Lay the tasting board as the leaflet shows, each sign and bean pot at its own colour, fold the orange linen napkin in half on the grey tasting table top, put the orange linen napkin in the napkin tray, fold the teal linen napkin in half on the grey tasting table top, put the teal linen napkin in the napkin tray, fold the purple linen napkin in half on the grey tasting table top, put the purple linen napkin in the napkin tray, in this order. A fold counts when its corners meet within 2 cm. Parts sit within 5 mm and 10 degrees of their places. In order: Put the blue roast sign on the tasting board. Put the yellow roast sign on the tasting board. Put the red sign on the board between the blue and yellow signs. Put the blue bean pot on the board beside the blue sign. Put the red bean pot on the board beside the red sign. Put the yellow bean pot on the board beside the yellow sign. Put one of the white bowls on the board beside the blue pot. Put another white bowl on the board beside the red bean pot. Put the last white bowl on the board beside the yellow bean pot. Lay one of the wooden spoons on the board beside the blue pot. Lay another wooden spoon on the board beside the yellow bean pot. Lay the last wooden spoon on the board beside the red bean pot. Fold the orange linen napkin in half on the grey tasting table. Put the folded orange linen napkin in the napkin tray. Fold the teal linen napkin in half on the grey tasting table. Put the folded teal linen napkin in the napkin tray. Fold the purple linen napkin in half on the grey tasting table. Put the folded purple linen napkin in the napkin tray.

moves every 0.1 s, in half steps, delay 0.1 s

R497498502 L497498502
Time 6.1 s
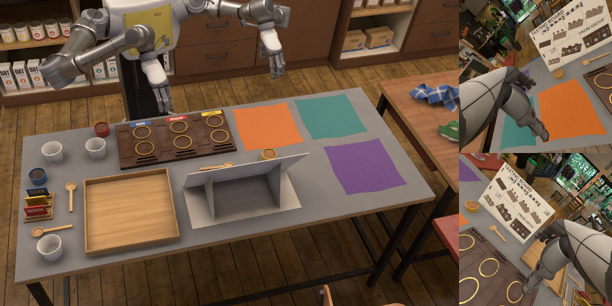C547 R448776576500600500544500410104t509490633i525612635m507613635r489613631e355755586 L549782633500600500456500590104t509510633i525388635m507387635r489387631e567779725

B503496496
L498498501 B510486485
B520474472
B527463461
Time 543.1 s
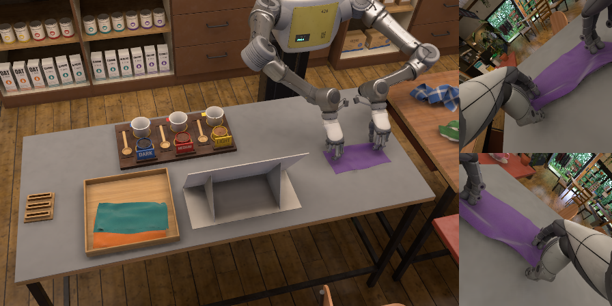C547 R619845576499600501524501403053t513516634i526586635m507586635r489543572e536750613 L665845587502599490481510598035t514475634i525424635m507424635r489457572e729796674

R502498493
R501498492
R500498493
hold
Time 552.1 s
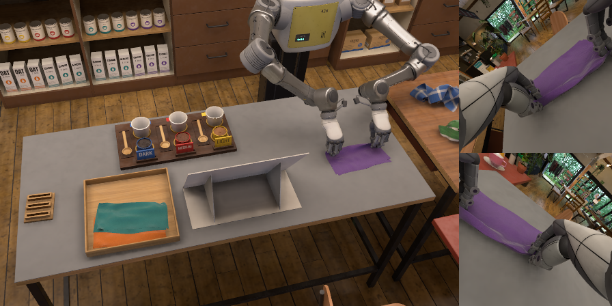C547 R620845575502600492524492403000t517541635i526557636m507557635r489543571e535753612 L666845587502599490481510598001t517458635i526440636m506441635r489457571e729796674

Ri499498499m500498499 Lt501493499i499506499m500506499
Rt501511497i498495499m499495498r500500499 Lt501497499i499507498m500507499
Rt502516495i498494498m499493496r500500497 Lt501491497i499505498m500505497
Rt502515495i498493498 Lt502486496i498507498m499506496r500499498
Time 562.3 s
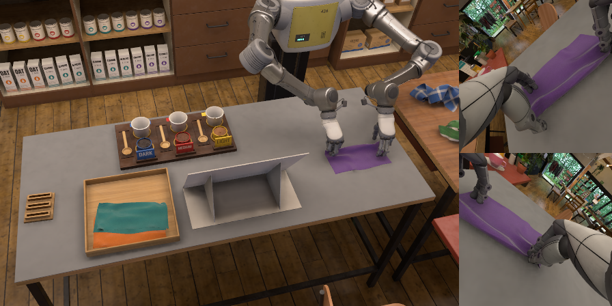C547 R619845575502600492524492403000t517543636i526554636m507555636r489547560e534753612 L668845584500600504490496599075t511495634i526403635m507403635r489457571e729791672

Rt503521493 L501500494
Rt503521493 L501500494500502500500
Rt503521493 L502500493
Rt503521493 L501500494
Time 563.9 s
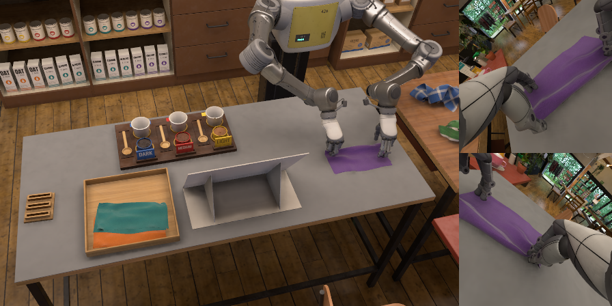C547 R619845575502600492524492403000t517543636i526554636m507555636r489547560e534753612 L669844582499600504492496600076t511495634i526403635m506402636r489457571e729790671

Rt503521493
Rt503521493 Lt500498501i500503501m500501500
Rt503521493 L498496501499500498500t501494501i500507501m500504500
Rt503521493 L498492504497500500500t501491500i500509500m500508500
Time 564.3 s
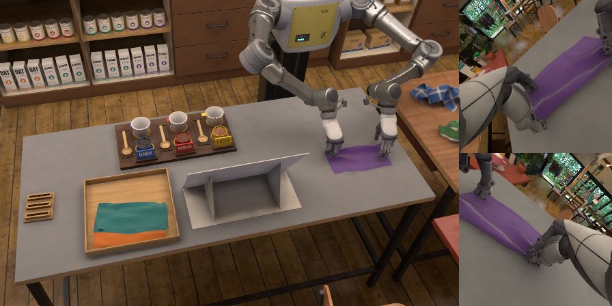C547 R619845575502600492524492403000t517543636i526554636m507555636r489547560e534753612 L669843582500600504492496600073t511494634i526405636m507404636r489457571e729790671

Rt503521493 L496490505494498499500t502491500i500510500m500510500
Rt503521493 L498488504494498499500t501491500i500510500m500510500
Rt503521493 L496488505493498500500t501491500i500511500m500510500
Rt503521493 L496490508492498499500t502491500i500511500m500511500
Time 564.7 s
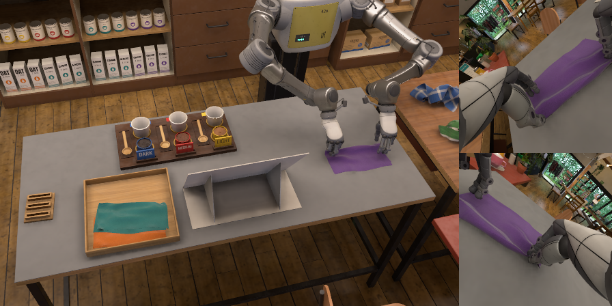C547 R619845575502600492524492403000t517543636i526555636m507555636r489547560e534753612 L669841582500600500491500600049t513482634i526418636m507416636r489457571e729790672

Rt503521492 L496492511492498499500t502490500i500506500
Rt503521492 L496494511492498499500t500497500i500505500m500506500
Rt502520493 L494496509490498500500t501497500m500504500
Rt503521493 L494498509490498500500m500502499e500508503
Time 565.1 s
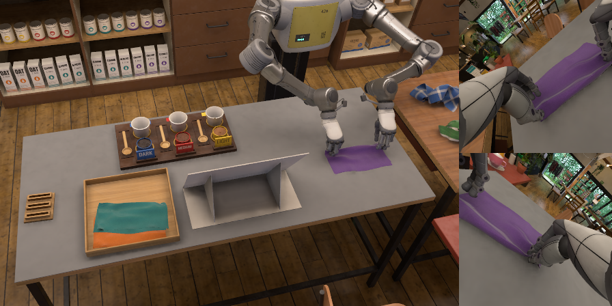C547 R619845575502600492524492403000t517543636i526554636m507555636r489547560e534753612 L668840583501600494489506599030t515473634i526428636m507426636r489457571e730791673

Rt503521493 L494498509492498499500t501493498i499504499m500504498r500500499
Rt503521493 L494498509492498499500t500498500i499500500m500501500r500500501
Rt503521493 L496498511492498499500i500499500r500500501
Rt503521493 L496498511492496499500m500499501
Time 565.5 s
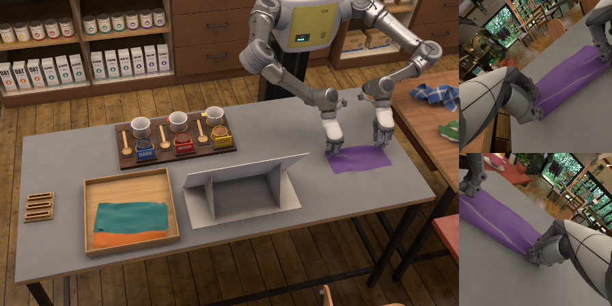C547 R619845575502600492524492403000t517543636i526554636m507555636r489547560e534753612 L667840585502599487488513598023t515469634i525430635m507429635r489457571e731793675

Rt503521493 L494498509492496499500
Rt503521493 L494498509492498499500
Rt503521493 L496498508493498498500
Rt503521493 L498500507494498499500
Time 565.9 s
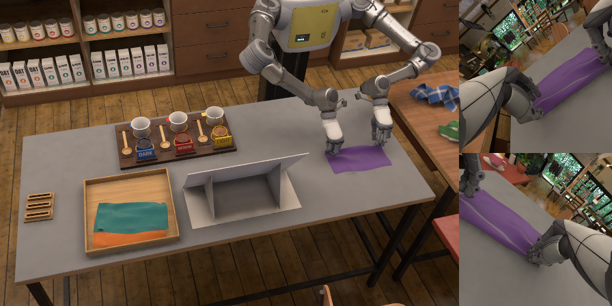C547 R619845575502600492524492403000t517543636i526554636m507555636r489547560e534753612 L666840586503598481485519597025t515470634i526429635m507429635r489457572e731796676

Rt503521493
Rt503521493
Rt503521493
Rt503521493
Rt503521492
Rt503521492 L498502501
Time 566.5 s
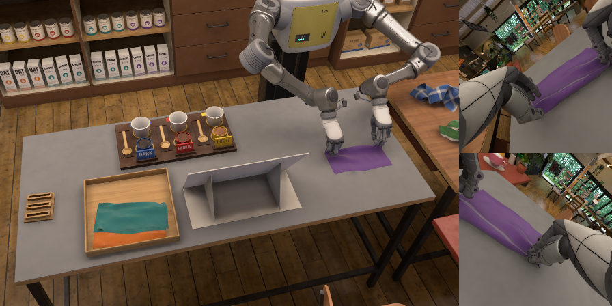C547 R619845575502600492524492403000t517543636i526555636m507555636r489547560e534753612 L666840586503598480485521597025t515470634i526429635m507429635r489457572e731797677

Rt502520493 L500506503
Rt503521493 L500510503
Rt503521493 L500510503500502500500
Rt503521493 L498510501
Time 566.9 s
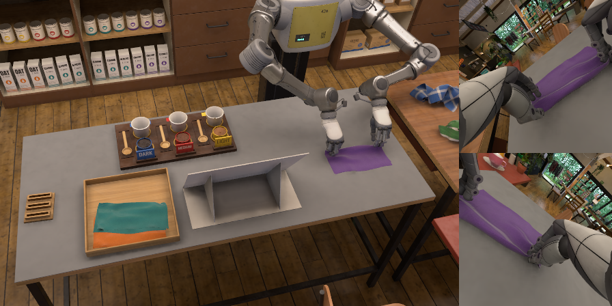C547 R619845575502600492524492403000t517543636i526554636m507555636r489547560e534753612 L666842587503598480485521597025t515470634i526429635m507429635r489457572e731798677

Rt503521493 L501508502
Rt503521493 L500508503
Rt503521493 L500506503
Rt503521493 L498504501
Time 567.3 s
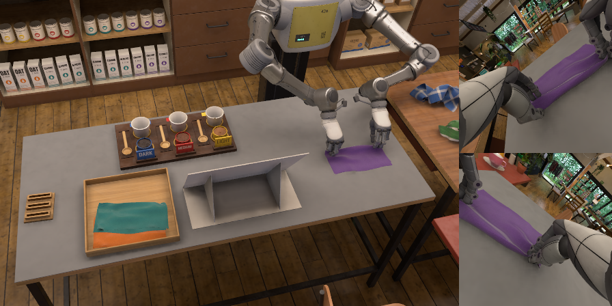C547 R619845575502600492524492403000t517543636i526554636m507555636r489547560e534753612 L666844587503598480486521597025t515470634i526429635m507429635r489457572e731799678

Rt503521493 L498504501
Rt503521493
Rt503521493
Rt503521493 L501498502
